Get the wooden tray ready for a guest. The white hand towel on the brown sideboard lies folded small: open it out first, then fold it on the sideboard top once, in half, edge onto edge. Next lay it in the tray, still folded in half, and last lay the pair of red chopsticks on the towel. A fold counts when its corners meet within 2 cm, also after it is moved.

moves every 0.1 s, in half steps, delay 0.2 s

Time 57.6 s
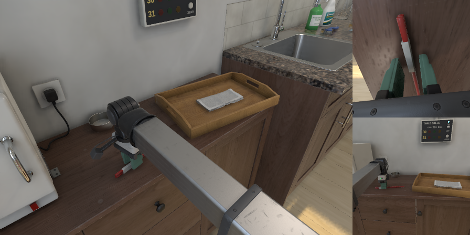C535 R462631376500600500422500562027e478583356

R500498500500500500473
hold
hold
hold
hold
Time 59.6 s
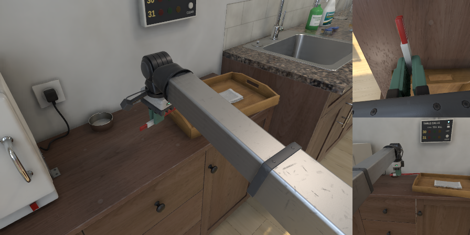C535 R483605402489598514429482568007e499561372

R584500604524512519500
R584498602524512519500
R582498603522512520500
R581498601521514518500
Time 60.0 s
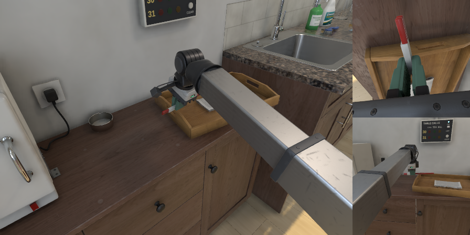C535 R500605422479593530439463570007e519563384

R580504599520512516500
R577510596520512514500
R571520590517508513500
R564528582513506513500
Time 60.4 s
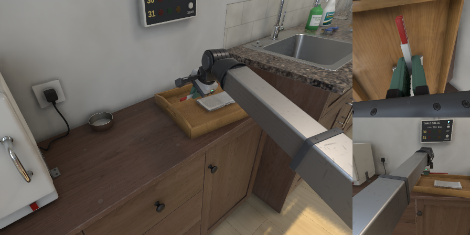C535 R517606442471584545451446568007e538567395

R559536573512504511500
R552540567510504509500
R545534557506504506500
R534526543506502504500
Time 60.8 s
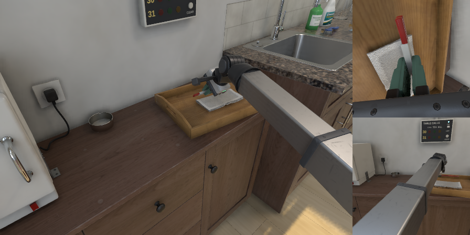C535 R530612458466577554458436565007e552576407

R519514523
R507504508
hold
hold
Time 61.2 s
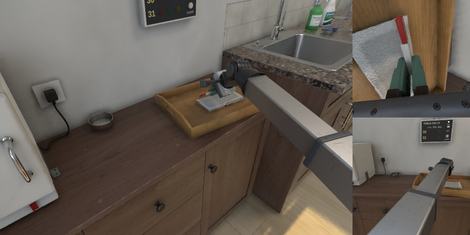C535 R536617466465574557461433563007e560583414

R499498498
hold
hold
R497498499
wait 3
R499518498
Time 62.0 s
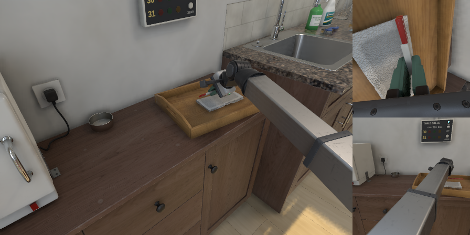C535 R536617466465574557461433563007e560583414

R499536498
R500542500
R500532500
R500518500
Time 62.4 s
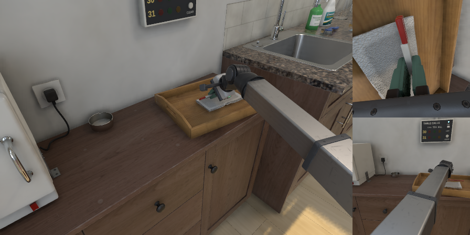C535 R536622466465574557461433563007e560586413

hold
hold
hold
hold
hold
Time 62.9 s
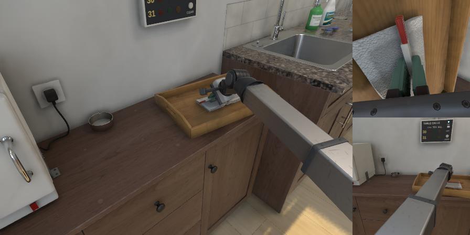C535 R536625466465574557461433563007e560590413

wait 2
R498496501500500500510
R498494501500500500516
R500492500
R500490500500500500519
R500490500
R499492498
R505488490
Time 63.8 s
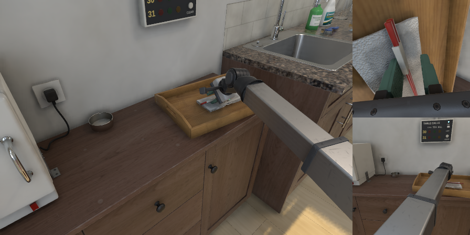C535 R536624466465574557461433563030e560589414

R512480479500500500503
R519460468
R522442461497500499509
R519424451487500492500
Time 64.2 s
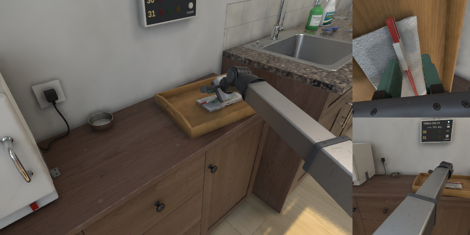C535 R537622464465574557461433563033e561587412

R514414442475500483512
R505410435459500474500
R502412432451500468506
R498426444457500472500
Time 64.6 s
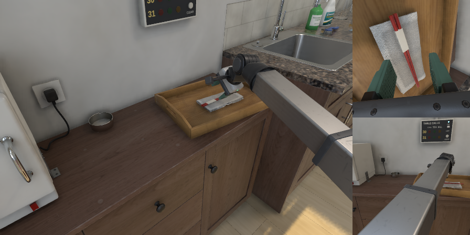C535 R541608455469580551458440568054e563572406

R498444458468500479500
R499470477482502489500
hold
R499500498497500499500
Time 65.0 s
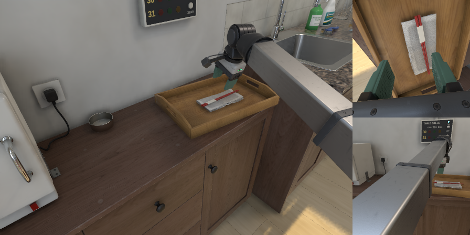C535 R541594443484595526450470581060e556552407

hold
hold
hold
hold
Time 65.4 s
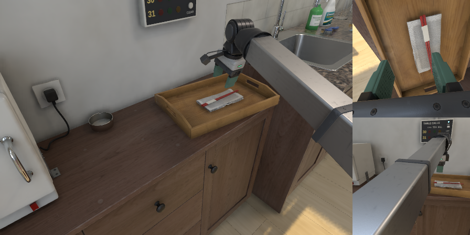C535 R541593442486597522450474582060e555550408

hold
hold
hold
hold
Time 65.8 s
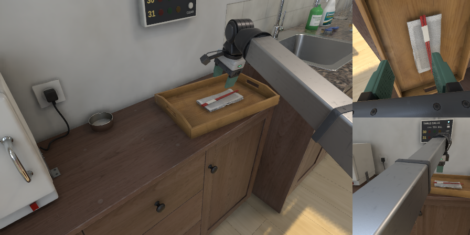C535 R541593442486597522450474582060e555550408

hold
hold
hold
hold
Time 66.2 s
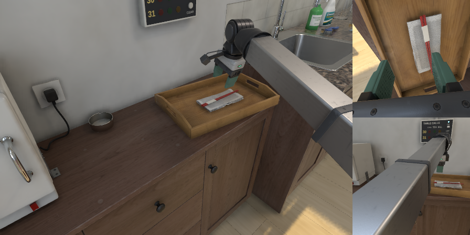C535 R541593442486597522450474582060e555550408

done
